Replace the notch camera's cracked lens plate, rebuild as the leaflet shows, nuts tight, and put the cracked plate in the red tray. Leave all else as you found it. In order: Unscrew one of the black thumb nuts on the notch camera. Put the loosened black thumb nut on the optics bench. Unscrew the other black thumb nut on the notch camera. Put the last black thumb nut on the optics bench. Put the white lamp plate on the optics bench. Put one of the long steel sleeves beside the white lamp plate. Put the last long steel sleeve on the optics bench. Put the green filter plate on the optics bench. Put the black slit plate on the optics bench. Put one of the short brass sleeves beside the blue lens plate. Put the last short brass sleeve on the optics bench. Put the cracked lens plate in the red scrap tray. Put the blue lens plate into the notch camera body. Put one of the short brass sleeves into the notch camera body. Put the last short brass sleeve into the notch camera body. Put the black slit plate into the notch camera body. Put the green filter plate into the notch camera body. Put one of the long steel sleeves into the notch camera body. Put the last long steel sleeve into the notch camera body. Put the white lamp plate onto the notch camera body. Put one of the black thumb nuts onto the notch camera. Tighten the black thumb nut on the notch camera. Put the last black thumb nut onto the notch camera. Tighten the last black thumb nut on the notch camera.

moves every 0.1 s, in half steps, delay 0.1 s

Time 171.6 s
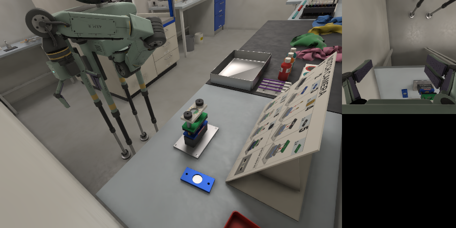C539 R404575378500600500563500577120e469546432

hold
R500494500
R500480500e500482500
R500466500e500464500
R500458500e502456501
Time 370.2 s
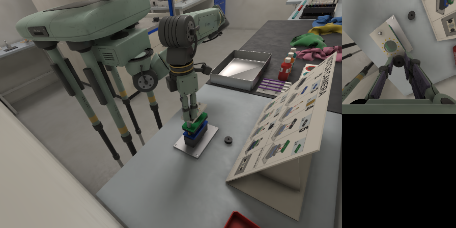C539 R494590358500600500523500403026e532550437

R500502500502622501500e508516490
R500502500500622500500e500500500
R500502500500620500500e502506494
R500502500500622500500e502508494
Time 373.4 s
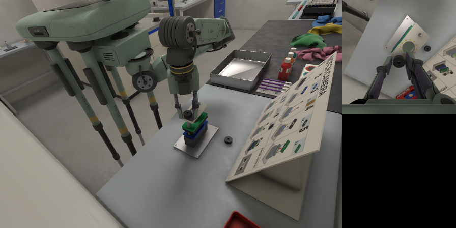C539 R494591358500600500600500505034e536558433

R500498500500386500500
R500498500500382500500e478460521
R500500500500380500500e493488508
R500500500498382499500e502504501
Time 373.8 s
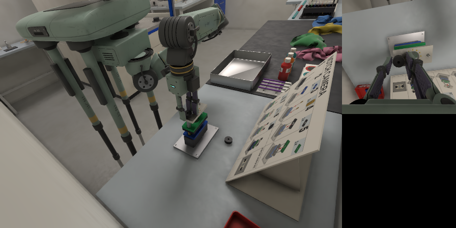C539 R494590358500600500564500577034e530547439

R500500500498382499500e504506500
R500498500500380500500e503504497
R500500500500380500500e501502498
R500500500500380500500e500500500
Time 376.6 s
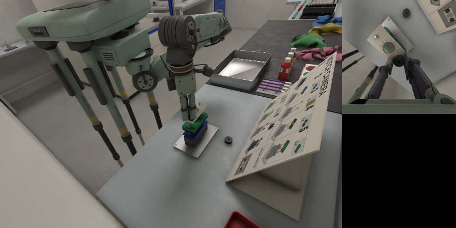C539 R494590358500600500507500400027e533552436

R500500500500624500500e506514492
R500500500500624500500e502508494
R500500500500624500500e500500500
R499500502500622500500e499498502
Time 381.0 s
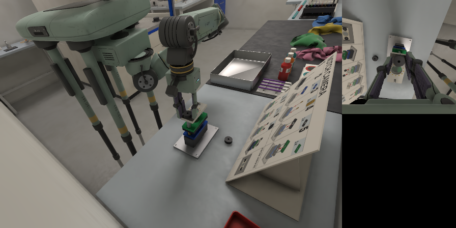C539 R494590358500600500407500536034e530547439

R500500500500380500500e501502498
R500500500500378500500e503504499
R500500500500378500500e502504496
R500500500500380500500e501502498
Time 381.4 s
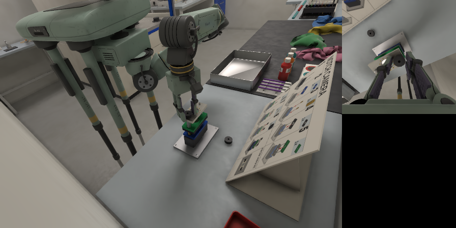C539 R494590358500600500414500449034e530547439

R500500500500380500500e497498501
R500500500500380500500e497496501
R500500500500378500500e500500500
R500500500500380500500e500500500
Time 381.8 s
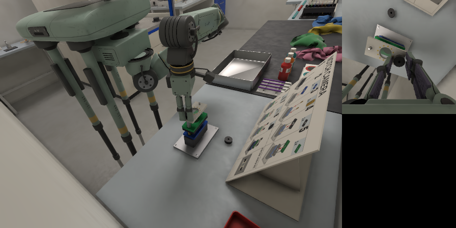C539 R494590358500600500484500401034e530547439

R500500500500386500488e488480508
R500500500500428500500
R499500502500472500500
hold
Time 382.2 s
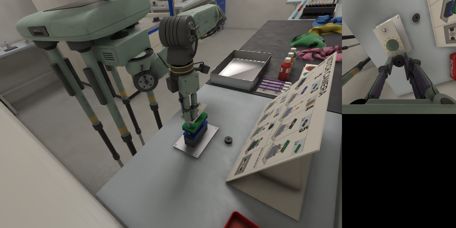C539 R494590358500600500548500412027e528544441

hold
hold
R500500500500510500500
R500500500500550500500
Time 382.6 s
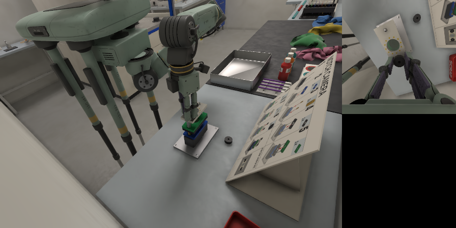C539 R494590358500600500548500412027e528543441

R500500500500594500500e534560469
R498500499500618500500
R498500499500622500500e526554468
R498500499500624500500e513528484
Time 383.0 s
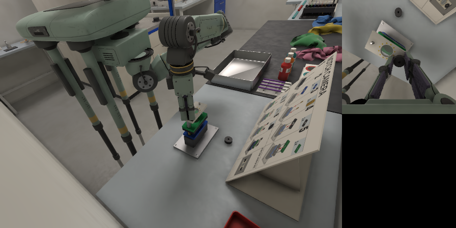C539 R494590358500600500482500402027e534553436

R497500501500622500500e503508497
R497500501502622501500e500500500
R497500501502620501500e500498500
R497500501502624501500e499496502
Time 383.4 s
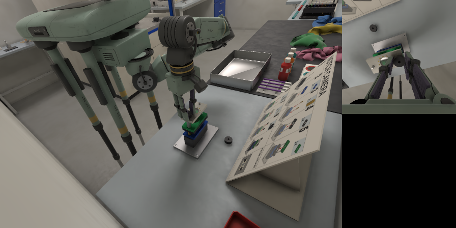C539 R494590358500600500407500463027e535557434

R499500502500622500500e498494506
R499500502500622500500e500502500
R499500502500624500500e501504498
R498500504503622499500e501502498
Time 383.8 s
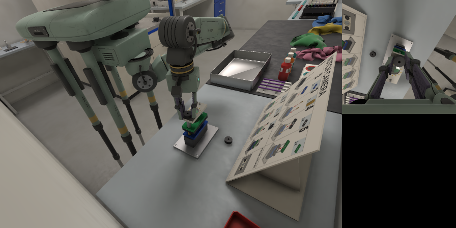C539 R494590358500600499408500539026e535557434

R498500504501622498500e499498502
R499500502500622500500e498496504
R501500503500622500500e497492507
R501500503500622500500e496492505
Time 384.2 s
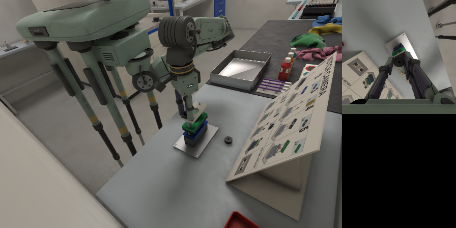C539 R494590358500600499485501599026e535557434

R501500503501622498500e501502498
R501500503501620498500e502506494
R501500503501620498500e501502498
R501500503500620500500e497496501
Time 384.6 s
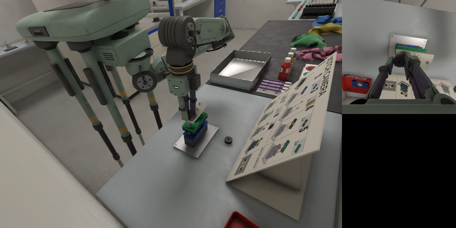C539 R494590358500600499559501581026e535557433

R502500501500622500500e496492505
R502500501501624498500e505510493
R502500501501616498500e506512492
R502500501500572500500
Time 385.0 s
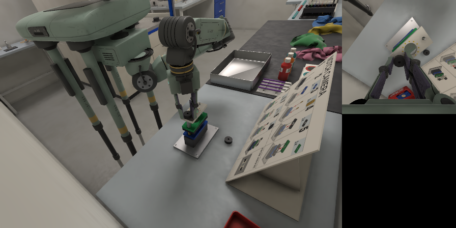C539 R494591358500600500600500506026e536558433

R502500501500528500500e499498502
hold
hold
R502500501500498500510
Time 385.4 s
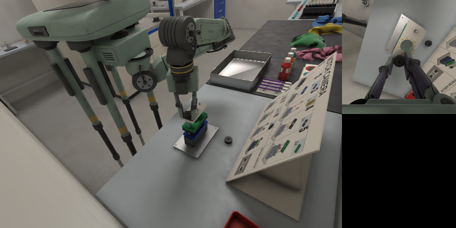C539 R494591358500600500599500483026e536559433

R502500501500498500507
hold
hold
R498500499500492500500
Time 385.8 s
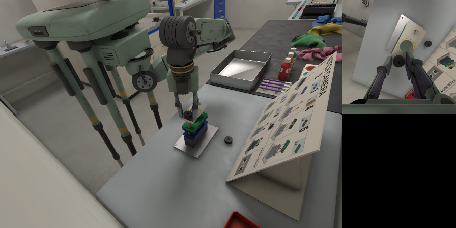C539 R494591358500600500599500484034e536559433

R498500499500454500500
R500500500500414500500
R500500500500394500500e469438535
R500500500500388500500e475454524
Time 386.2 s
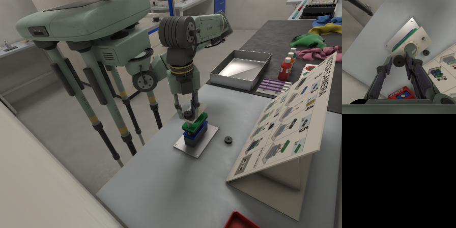C539 R494591358500600500597500526034e534554436

R500500500500386500500e489480511
R500500500500386500500e496494505
R500500500500388500500e500500500
R500500500500386500500e503504499
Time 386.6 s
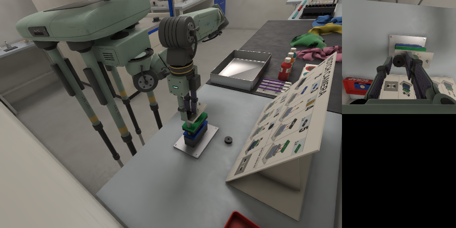C539 R494591358500600500536500593034e530547439

R500500500500386500500e503504499
R500500500500386500500e500500500
R500500500500388500500e503504499
R500500500500386500500e500500500
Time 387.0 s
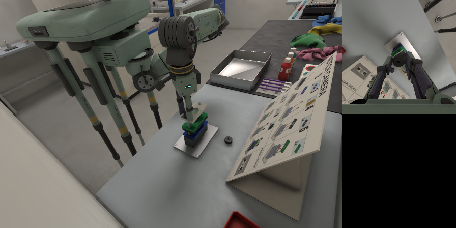C539 R494591358500600500455500589034e530548439

R500500500500388500500e497496501
R500500500500386500500e499498502
R500500500500388500500e499498502
R500500500500388500500e503504497
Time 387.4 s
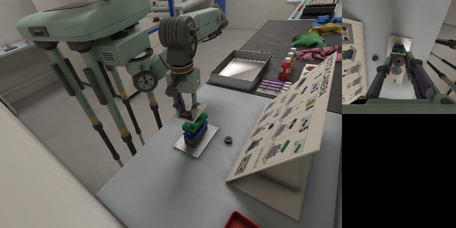C539 R494591358500600500407500537034e530547439

R500500500500388500500e501502498
R500500500500386500500e497496501
R500500500500386500500e497498501
R500500500500386500500e503506497
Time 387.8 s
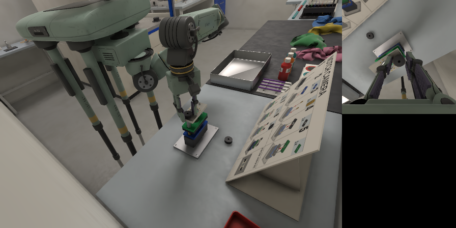C539 R494591358500600500410500457034e530547439

R500500500500386500500e503506497
R500500500500386500500e497496501
R500500500500388500500e495492502
R500500500500386500500e497498501
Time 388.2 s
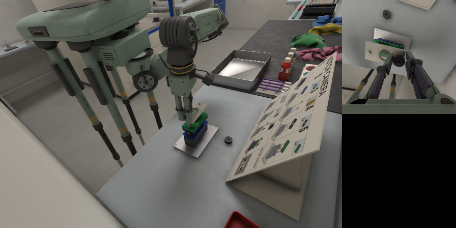C539 R494591358500600500471500404034e530547439

R500500500500388500500e503506497
R500500500500396500488e494490504
R500500500500432500500
R500500500500474500500
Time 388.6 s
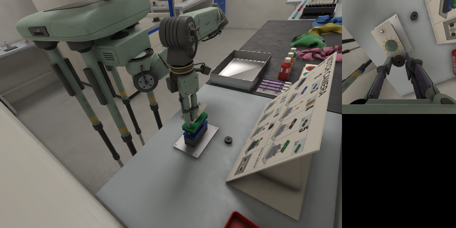C539 R494591358500600500548500412029e529545440

hold
hold
R500500500
R500500500500508500500
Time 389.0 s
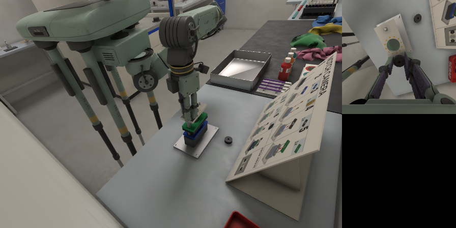C539 R494591358500600500550500414027e529545440

R500500500500550500500
R500500500500596500500e534560469
R500500500500618500500
R500500500500620500500e522546472
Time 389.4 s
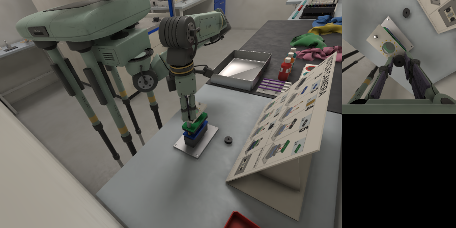C539 R494591358500600500507500400026e532551437

R500500500500622500500e506516490
R500500500500622500500e500500500
R500500500500622500500e499498502
R499500502500622500500e499498502
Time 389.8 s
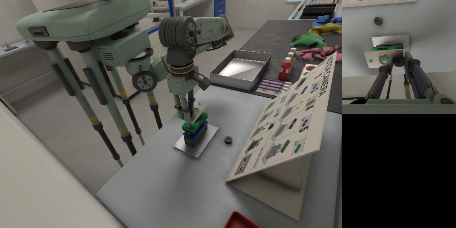C539 R494591358500600500426500433026e535556434

R499500502500622500500e499500502
R499500502500624500500e500502500
R499500502500620500500e501504498
R499500502500622500500e500500500
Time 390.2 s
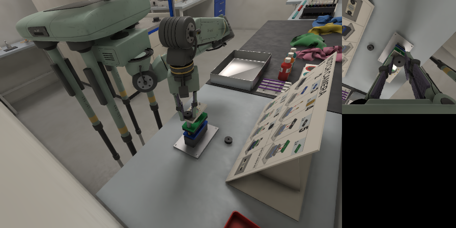C539 R494591358500600500401500516026e535557434

R499500502500620500500e499498502
R499500502500624500500e499498502
R499500502500622500500e499500502
R499500502501622498500e500500500
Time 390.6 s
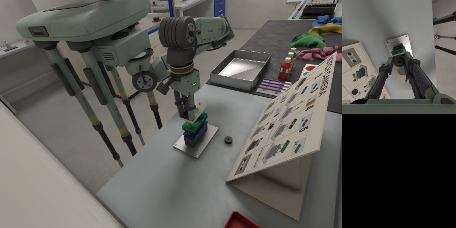C539 R494591358500600500451500587026e535557434

R499500502501622498500e502502501
R501500503500620500500e499500502
R501500503500622500500e499500502
R501500503500624500500e499500502
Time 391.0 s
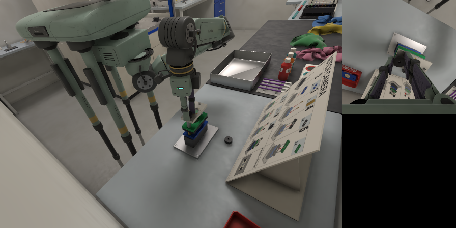C539 R494591358500600500536500593026e535557434

R501500503500622500500e499498502
R501500503500622500500e500500500
R501500503500620500500e500502500
R502500501500614500500e506516492
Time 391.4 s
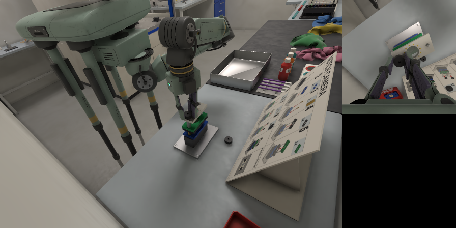C539 R494591358500600500596500529026e535557434

R502500501500572500500
R502500501500528500500
hold
hold
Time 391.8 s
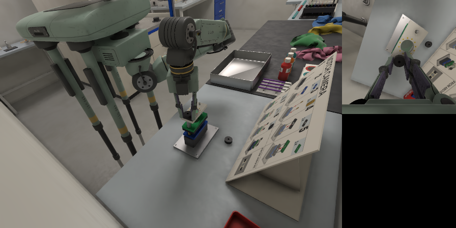C539 R494591358500600500599500486026e536560432

R502500501500498500510
R502500501500498500508
hold
R500500500500500500500
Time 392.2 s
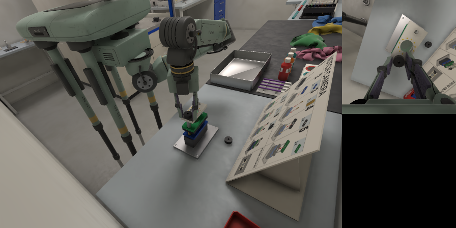C539 R494591358500600500599500486035e536560432

R498500499500492500500
R498500499500454500500
R500500500500412500500e476444531
R500500500500390500500
